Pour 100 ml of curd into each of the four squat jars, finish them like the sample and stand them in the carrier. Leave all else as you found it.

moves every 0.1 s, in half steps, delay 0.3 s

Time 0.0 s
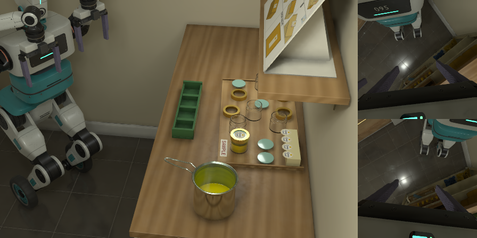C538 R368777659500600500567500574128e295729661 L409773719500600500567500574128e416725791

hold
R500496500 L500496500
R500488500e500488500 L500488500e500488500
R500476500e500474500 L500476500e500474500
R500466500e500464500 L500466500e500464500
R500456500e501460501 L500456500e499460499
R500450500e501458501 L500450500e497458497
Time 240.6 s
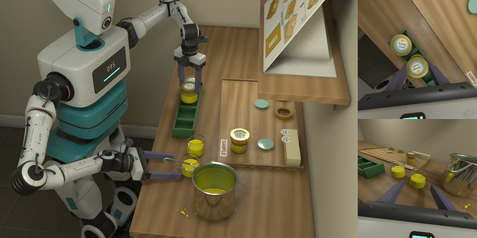C538 R498820577590534526528500404092e390767509 L511809683500600500579500439070e490746755

L500514500
hold
L500498500
hold
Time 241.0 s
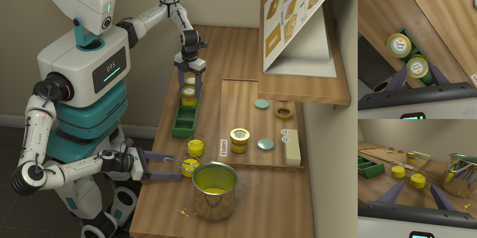C538 R498820577590534526528500404092e390767509 L511814683500600500579500439070e490746755

hold
L499500499500500500512
hold
hold
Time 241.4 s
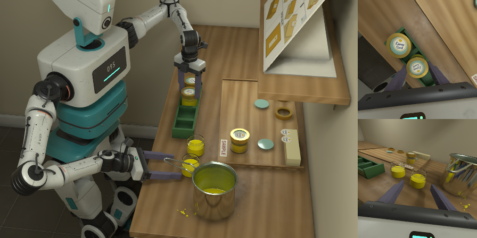C538 R498820577590534526528500404092e390767509 L511814683500600500579500439070e490746755

L500500500
hold
hold
hold
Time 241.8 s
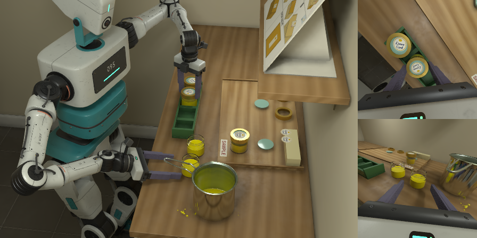C538 R498820577590534526528500404092e390767509 L511814683500600500579500439082e490746755

hold
hold
hold
L500486500
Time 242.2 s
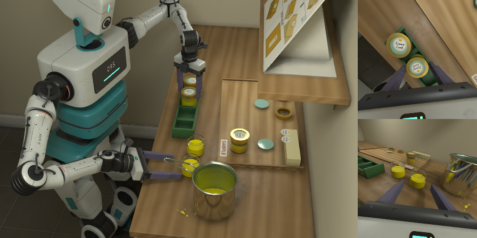C538 R498820577590534526528500404092e390767509 L511814683500600500579500439082e490746755

L500470500
L500458500
L500456506500500500460
L503468523500500500460
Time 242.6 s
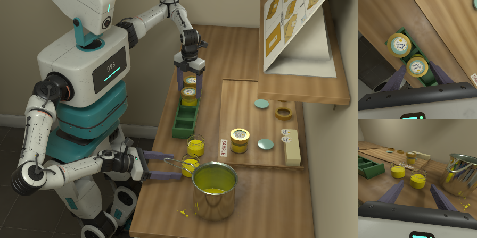C538 R498820577590534526528500404092e390767509 L511811683500600500579500439082e490746755

L508486541500500500460
L509498551
L511506555501500499460
L509508556503500500460e454530519
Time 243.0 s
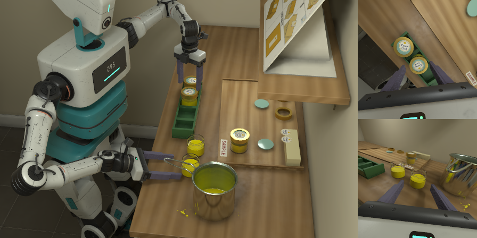C538 R498820577590534526528500404092e390767509 L512804688500600500579500439072e486747758

L511508555501500501460
L511508546500500500460
L506508537501500499477
L503504520
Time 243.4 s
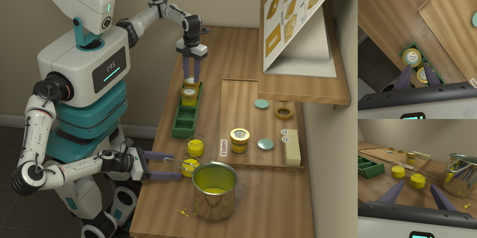C538 R498820577590534526528500404092e390767509 L514805700500600500579500439023e476753763

hold
hold
hold
hold
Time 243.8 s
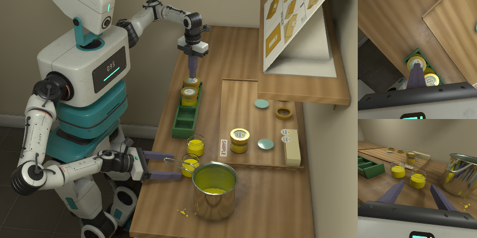C538 R498820577590534526528500404092e390767509 L515807705500600500579500439000e471755764

hold
hold
L500510500
L500522500
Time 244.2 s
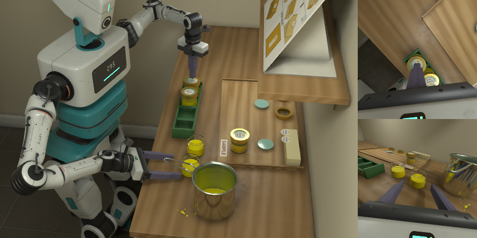C538 R498820577590534526528500404092e390767509 L515807705500600500579500439000e472755764

L500522500
L500516500
L497510500
L494504497
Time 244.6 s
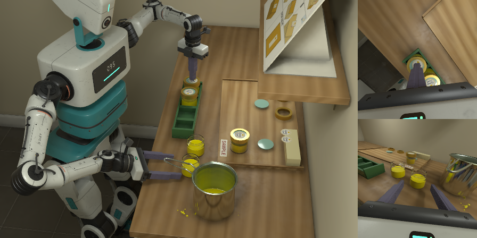C538 R498820577590534526528500404092e390767509 L515810705500600500579500439000e471755764

L491502497
L491504497
L493508499
L496510499
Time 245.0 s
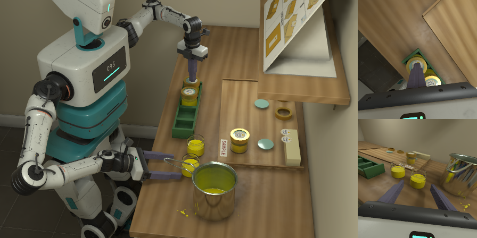C538 R498820577590534526528500404092e390767509 L514811704501600500579500439000e470755764

L496512499
hold
hold
hold
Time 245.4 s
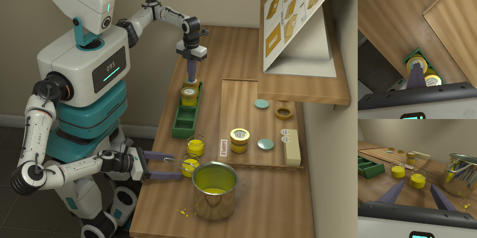C538 R498820577590534526528500404092e390767509 L514811704501600500579499439000e470755764

hold
hold
hold
hold
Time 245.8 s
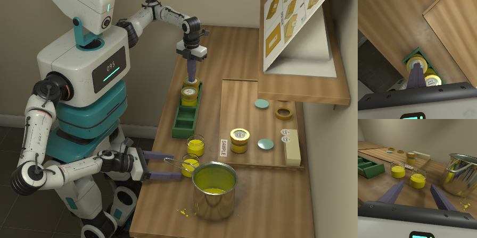C538 R498820577590534526528500404092e390767509 L514811704501600501579499439000e470755764

hold
hold
L497494500
L501476499499498501540
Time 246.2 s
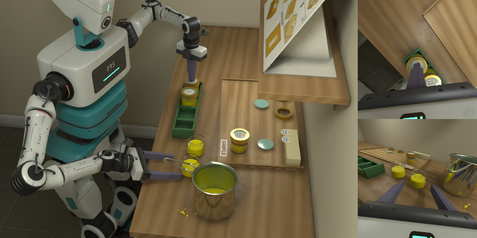C538 R498820577590534526528500404092e390767509 L514811704501600501579499439000e470755764

L524468493497490500540
L551472485496482501540
L576484476494476503540
L591494471492472503540
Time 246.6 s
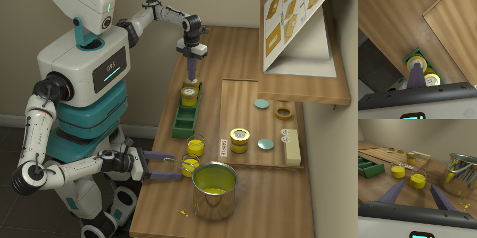C538 R498820577590534526528500404092e390767509 L517806703500600499582499443000e472754764

L597502471492468500540
L600508471492468500540
L598512470492468500524
L598516470492468500500
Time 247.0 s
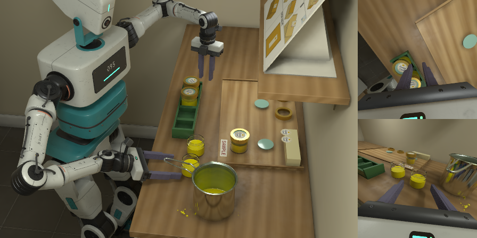C538 R498820577590534526528500404092e390767509 L534805698499600494592499460052e486747758

L600518471493468499500e556478451
L600518471493468499500e554478447
L600516471492468500500e554484441
L599516473492468500500e553492437
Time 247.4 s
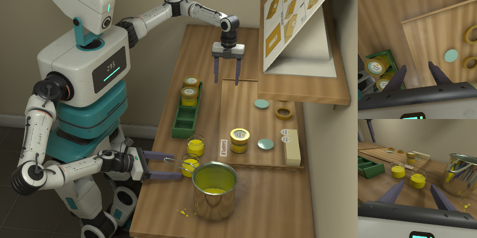C538 R498820577590534526528500404092e390767509 L556808691499599488599499483076e499742748

L597516471493468499500e548496433
L593516473493470499500
L573512479494476497500
L549508486496484499500
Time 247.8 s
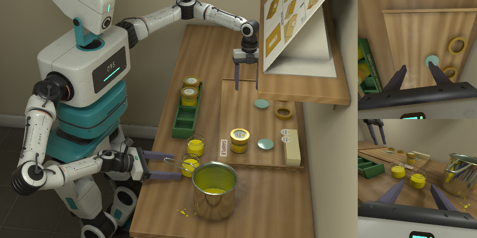C538 R498820577590534526528500404092e390767509 L578812685501598482600500508076e511739733

L525504494
hold
hold
hold
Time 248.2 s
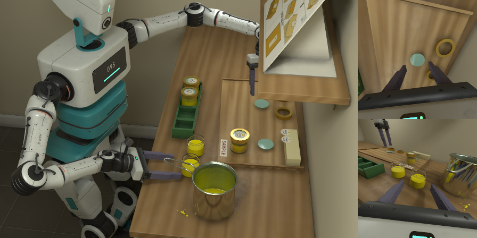C538 R498820577590534526528500404092e390767509 L589814682503598480598501520076e517741722

hold
hold
hold
hold
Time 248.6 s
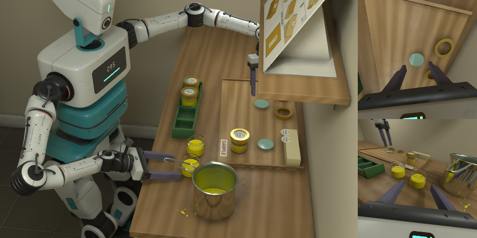C538 R498820577590534526528500404092e390767509 L589814682504598480598500520076e517741723

R516506501 L500516497
R530512504500498500500 L500534497
R538514509 L499546496
R540514511 L500550494
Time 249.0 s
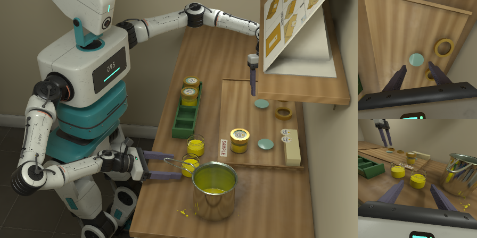C538 R500821577590534526528500404092e391768509 L589816681504598480598500520076e517742723

R540514511 L500542497
R538514509 L500530500500500500475
R534514511 L500516500
R528512508
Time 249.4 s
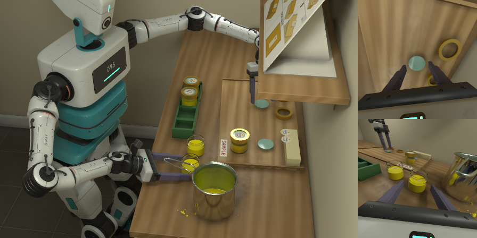C538 R509824579590534527528500404092e400771511 L589826681504598480598500520076e518746722

R516506504
hold
hold
R500500500500500500462
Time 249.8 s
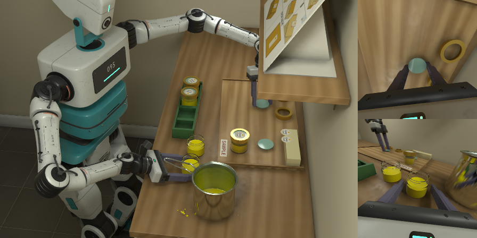C538 R514826581590534527529500404092e406773513 L589827681504598480598500520060e518747721

hold
hold
hold
hold
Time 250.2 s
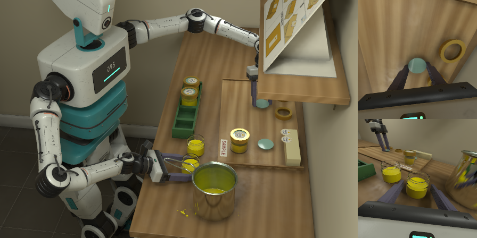C538 R514826581590534527529500404075e406773513 L589827681504598480598500520060e518747721

hold
hold
hold
hold
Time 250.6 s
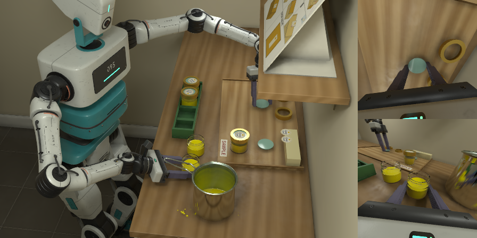C538 R514826581590534527529500404065e406773513 L589827681504598480598500520060e518747721

hold
hold
hold
hold
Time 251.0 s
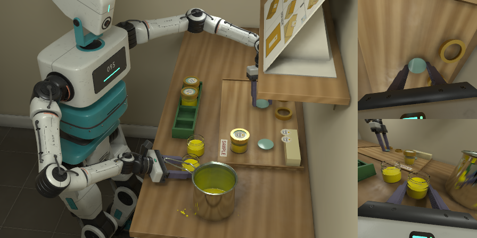C538 R514826581590534527529500404065e406773513 L589827681504598480598500520060e518747721

L497484494e497486503
L488468486e494476509
L467466460
L448470433
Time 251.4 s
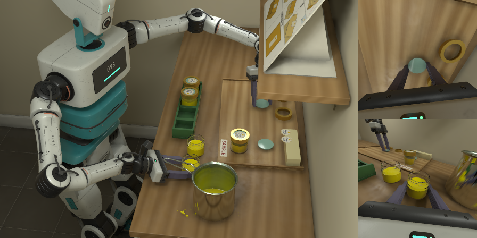C538 R514826581590534527529500404065e406773513 L589825680504598480598500520060e518746722

L439468419
L435468418e497476500
L435470418
L436470419
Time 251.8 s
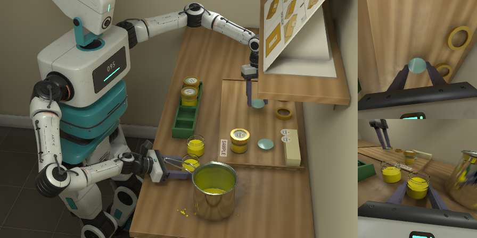C538 R514826581590534527528500404065e406773513 L579819667505598480598499520060e516741725

L436470419
L435470418e508476474
L438470418e509474467
L438470418e511476460
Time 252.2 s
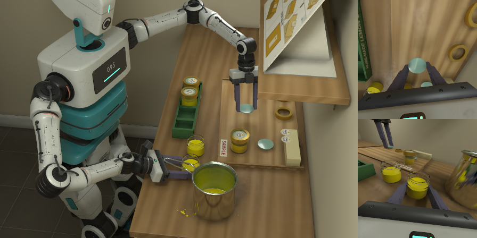C538 R514826581590534527528500404065e406773513 L563811647505598480598500520060e517737722

L436472419e509478459
L435474418e510478449
L433484416e510482443
L435492415e509482436
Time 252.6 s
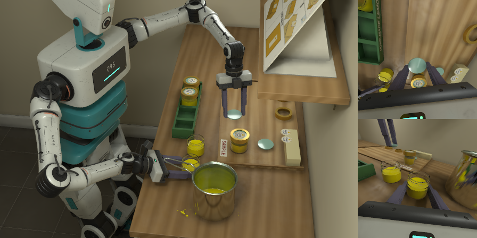C538 R514826581590534527528500404065e406773513 L551805631505598480598500520060e519731713

L435496415
L435496415
L435496415
L435494415e494484419
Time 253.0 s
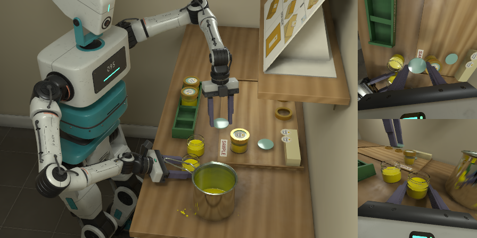C538 R514826581590534527528500404065e406773513 L536803612504598480598500520060e521727699

L433494416e489484417
L435494418e484490418
L439500422e483496423
L449506432e482500432
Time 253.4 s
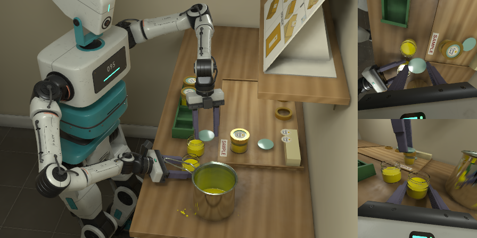C538 R514826581590534527528500404065e406773513 L521802593504598480598500520060e520724681

L470520460
L490530487
L501522501
hold
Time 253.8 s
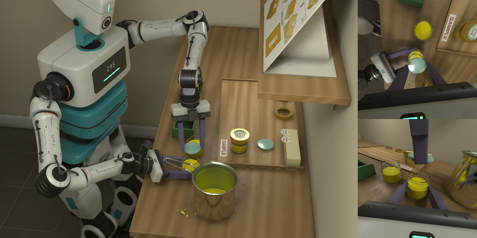C538 R514826581590534527529500404065e406773513 L510804579504598480598500520060e516724666

hold
hold
hold
L500500500
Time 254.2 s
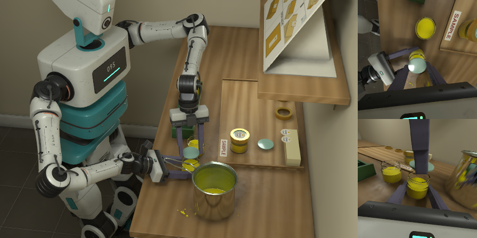C538 R514826581590534527529500404065e406773513 L511807579504598480598500520060e517726666

hold
hold
hold
hold
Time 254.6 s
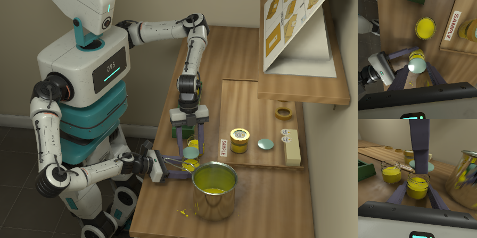C538 R514826581590534527529500404065e406773513 L511807579504598480598500520060e517726666

hold
hold
L499512501
L499522501
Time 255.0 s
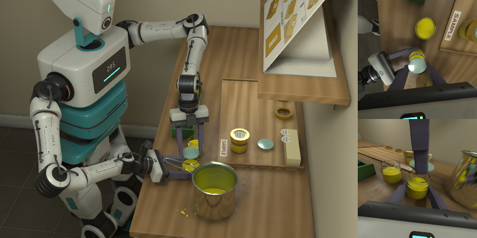C538 R514826581590534527529500404065e406773513 L511807579504598480598500520060e517726666

L499524501
L500522500
L500520500
L501516501500498500516
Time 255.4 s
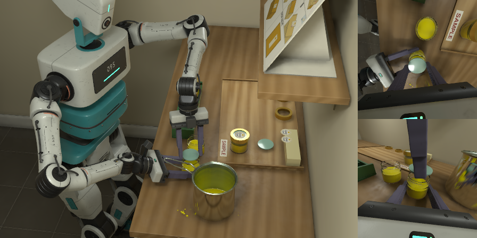C538 R514826581590534527529500404065e406773513 L510810579504598480598500520060e517728666

hold
L500504500
hold
hold
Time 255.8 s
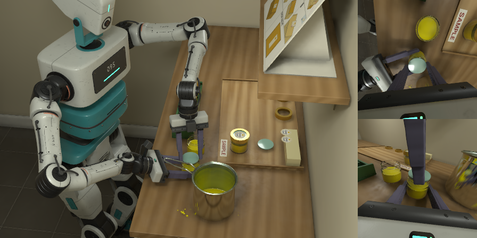C538 R514826581590534527529500404065e406773513 L510813579504598480598500521060e517729665

hold
hold
hold
hold
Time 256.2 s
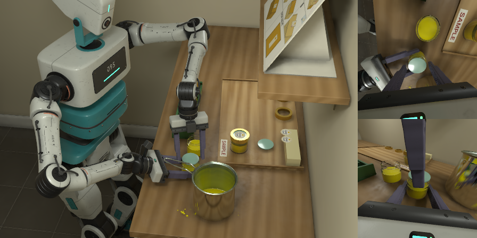C538 R514826581590534527529500404065e406773513 L510814579504598480598500521076e517730665

hold
hold
L504484501500502500460
L513468504500502497460
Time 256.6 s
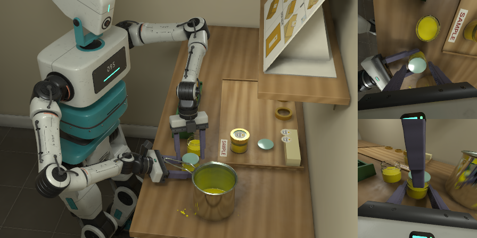C538 R514826581590534527529500404065e406773513 L510814579504598480598500521076e517730665

L543460516504502490460e497472514
L571464530505506483500e498468520
L588474535507506479460
L597482538508506477473
